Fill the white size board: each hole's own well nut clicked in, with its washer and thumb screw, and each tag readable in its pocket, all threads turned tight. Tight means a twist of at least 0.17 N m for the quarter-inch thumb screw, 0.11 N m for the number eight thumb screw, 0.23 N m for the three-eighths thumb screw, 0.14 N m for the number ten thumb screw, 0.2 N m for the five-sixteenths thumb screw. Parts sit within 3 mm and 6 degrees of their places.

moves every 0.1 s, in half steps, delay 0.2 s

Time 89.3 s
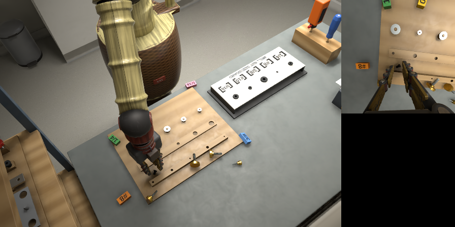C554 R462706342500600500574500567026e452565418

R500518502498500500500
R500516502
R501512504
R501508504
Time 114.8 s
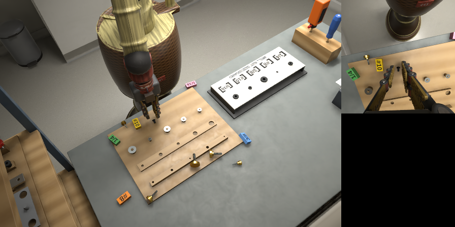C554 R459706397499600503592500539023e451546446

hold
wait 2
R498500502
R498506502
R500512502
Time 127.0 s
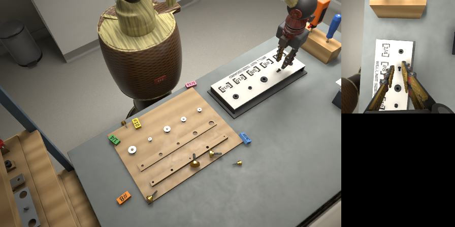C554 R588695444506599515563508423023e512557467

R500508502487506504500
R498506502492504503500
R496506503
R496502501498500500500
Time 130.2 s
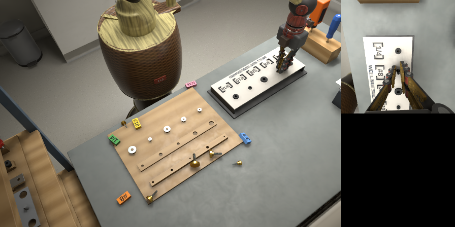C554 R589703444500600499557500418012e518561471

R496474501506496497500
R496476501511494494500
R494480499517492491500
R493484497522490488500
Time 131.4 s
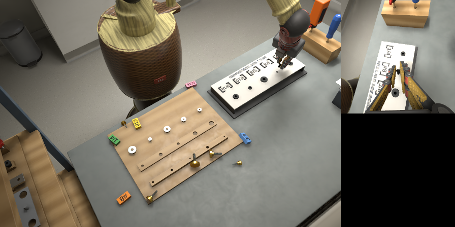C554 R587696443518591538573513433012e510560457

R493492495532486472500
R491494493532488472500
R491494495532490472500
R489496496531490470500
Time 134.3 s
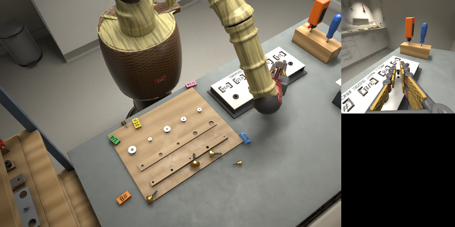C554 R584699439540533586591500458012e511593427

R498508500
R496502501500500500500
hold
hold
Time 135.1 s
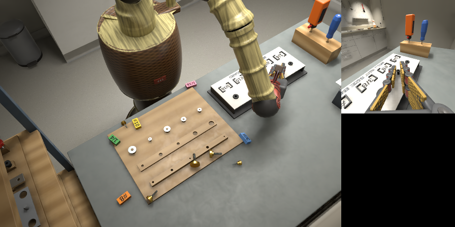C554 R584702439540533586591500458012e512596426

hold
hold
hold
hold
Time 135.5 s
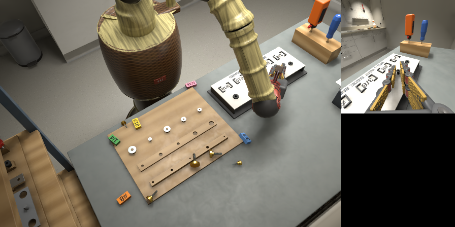C554 R584703439540533586591500458015e512596426

hold
hold
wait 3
R496492503
R496486503
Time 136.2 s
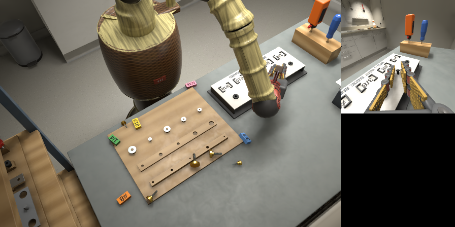C554 R584703439540533586591500458018e512596426

R498480502
R498474500500500500504
R498472500498500500500
R496470503494500501500
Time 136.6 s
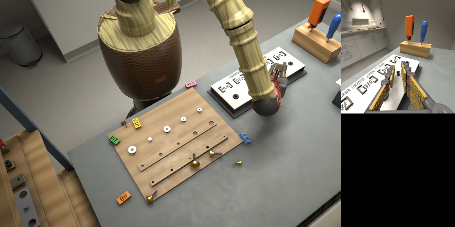C554 R584701439540533586591500458019e512594426

R497474505489498504500
R499480506483498509500
R501486506476498512500
R501490508470496513500
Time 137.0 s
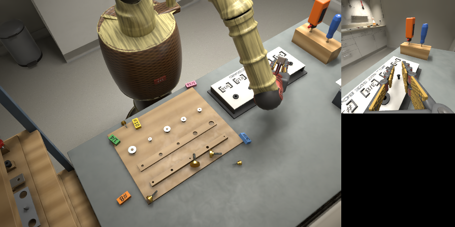C554 R584696439539538584591500458023e510589429

R502492510464496514500
R500494510462496517500
R500496510462496517500
R499496508460496517500
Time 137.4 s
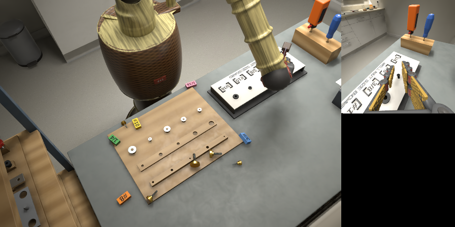C554 R585695441533558574592499460023e509578436

R499496508460496517500
R502494510460496517500
R500496510460496517500
R501498508460496517500
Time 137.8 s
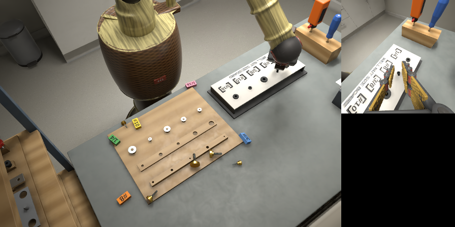C554 R585695442523579556593500462023e509567448

R499498508460496517500
R499498508460496515500
R500496510462496515500
R499498508462496515500
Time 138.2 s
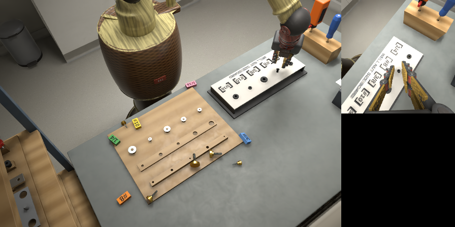C554 R586695444513594533594500465023e509560459

R501500506466496514500
R499504506471496511500
R497506505479498508500
R497506505485498505500
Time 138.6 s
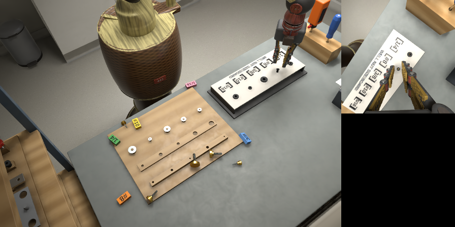C554 R587695445503600509594500467023e511556469

R496506503490500504500
R496506503
hold
hold
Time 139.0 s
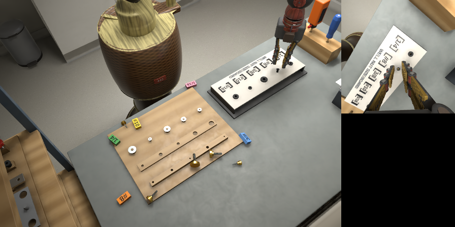C554 R587697446500600500595500468023e513557473

hold
hold
hold
R498496500498504500494
R498494498496508499500
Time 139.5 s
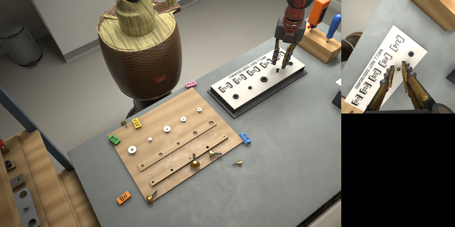C554 R587698446500600500595500468023e513557473

R496490499494518499500
R493486497490526500500
R495486497486536502500
R495486495484542503500
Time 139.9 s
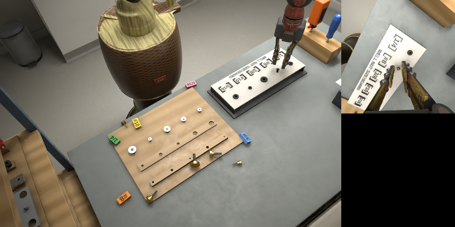C554 R586697446500600497591499460020e513556474

R495490495484544503500
R495496495484540503500
R495500497488530502500
R494504499492522501500
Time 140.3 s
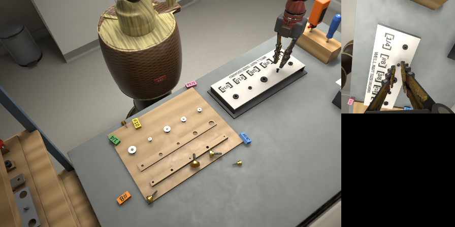C554 R586695444496599487577495436017e513556477

R494504499496512501500
R496504501498506500500
R498502500
hold
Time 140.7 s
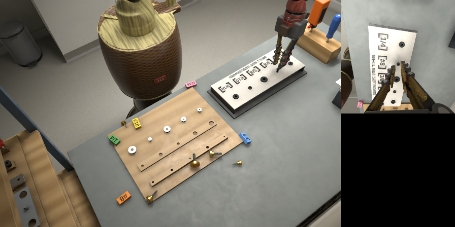C554 R585697444493598483567492426017e515557478

hold
hold
hold
R498496500500504498513
R498496500502512498500
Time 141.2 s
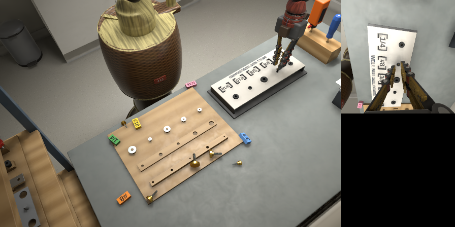C554 R585697444493598483567492426017e515558478

R496496499503522495500
R498498498505532495500
R498500498507544493500
R497500496509556490500
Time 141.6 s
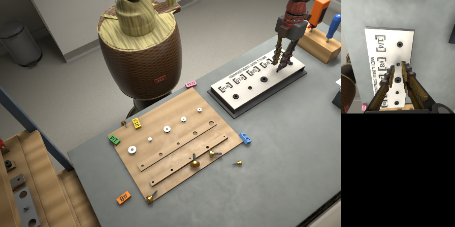C554 R585697444493599485559492419025e515558477

R495500495510562488500
R497500494510562488500
R497502496509554490500
R498506498507544493500
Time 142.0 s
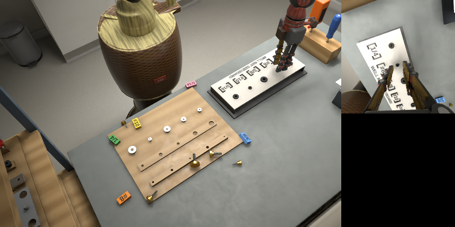C554 R585698443495600494523495403030e515558474

R498510500505532493500
R498512500503522495500
R496512501502512498500
R496512501
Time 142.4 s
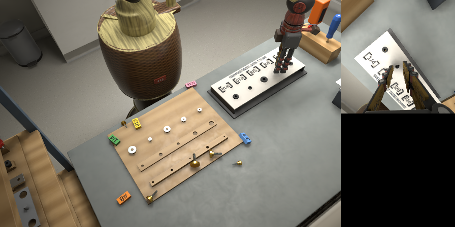C554 R586700442500600499494499400030e514559471

R496508501
R498504500500500498479
R498500500
hold
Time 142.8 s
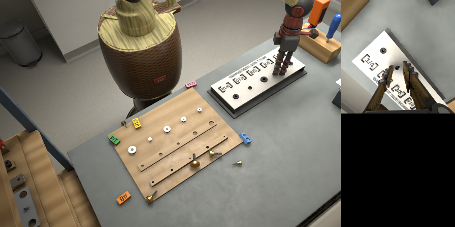C554 R586703442500600500491500400030e515560470

hold
hold
hold
hold
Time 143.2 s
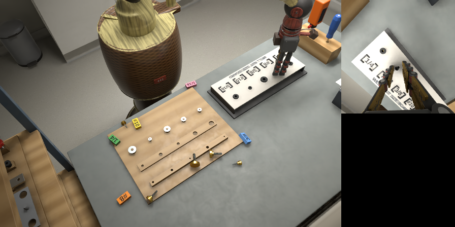C554 R586703442500600500491500400023e515560470

hold
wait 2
R500492502500496500492
R503488506500492500500
R512482510500484500500
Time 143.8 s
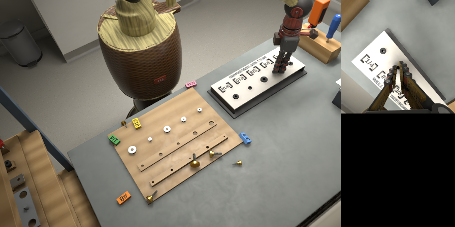C554 R586703442500600500491500400008e515560470

R521480517500474500500
R534476523500462500500
R541476527500454500500
R544482529500452500500
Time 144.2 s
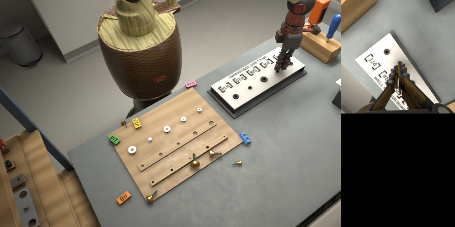C554 R588701444500600500502500400000e515560471

R539490528502456500500
R530496523502464500500
R521498515500474500500
R512498508500484500500
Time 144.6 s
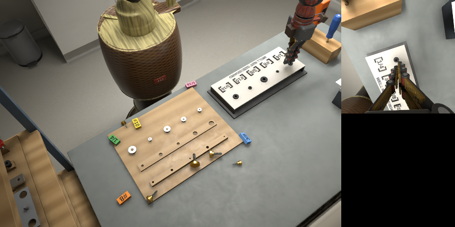C554 R597698449500600500533500406000e519562474

R505500505500492498500
Re517506495
hold
hold
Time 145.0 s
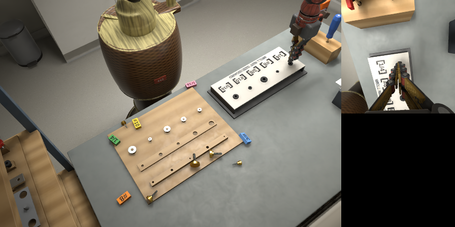C554 R601698451500600500545500411000e521564475

hold
hold
R498504500
R500512498
R500522498
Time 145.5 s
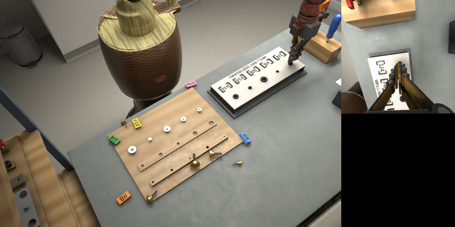C554 R601699451500600500545500411000e521563475

R500524498
R498524500
R498516500
R498518500
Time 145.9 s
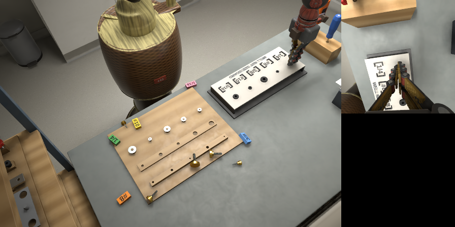C554 R601703451500600500545500411000e523566475

R498522500
hold
hold
R496512501
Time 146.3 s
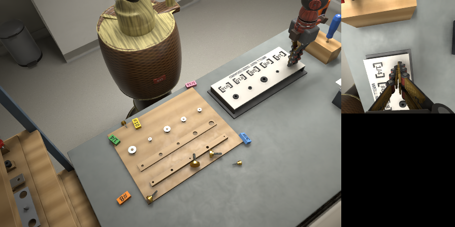C554 R601704451500600500545500411000e524567474

R494500499500500500500
R478490492
R460480479
R435480466
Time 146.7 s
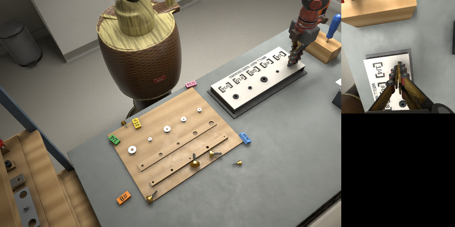C554 R601704451500600500545500411000e524567474

R426488460
R435506466
R459514477
R482520489
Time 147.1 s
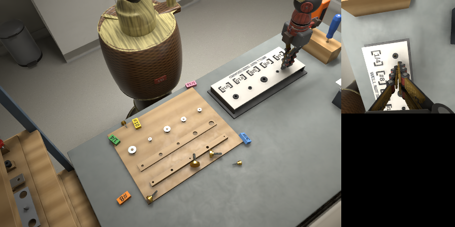C554 R591702444500600500545500411000e517561471

R493520497
R496518501
R496522501
hold
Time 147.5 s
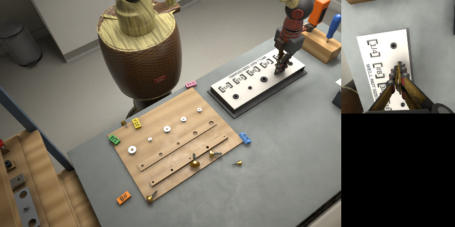C554 R586704441500600500545500411000e516561469

R496520501
R496512501
R492500499
R478488490
